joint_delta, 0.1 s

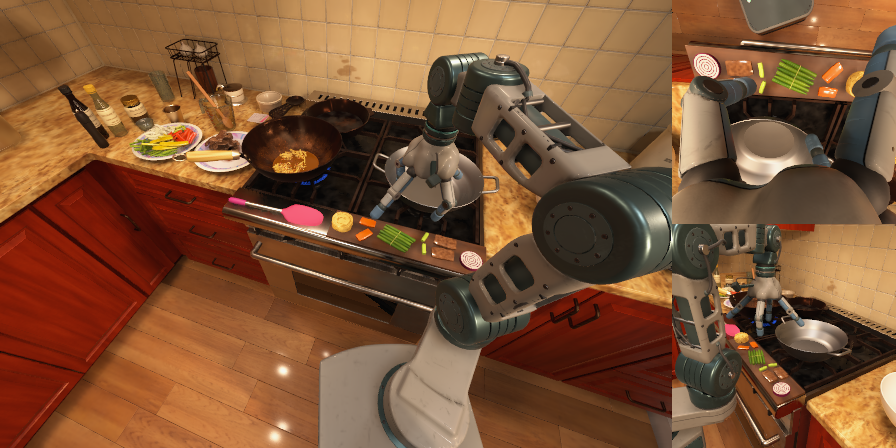R joints 36 -49 -14 109 1 86 -17, 447 -41 1091, 0 0 -100, 87 49 0, 101, tips 0 -59 158, 124 0 138, 0 61 158, -124 0 138. Torso joints 563. Base. Camera 16 161 1529, 63 -2 -78, -3 -100 0

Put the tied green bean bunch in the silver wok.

R487504486542495473684498t500501500i500500500m500499500r500500500 B500500500
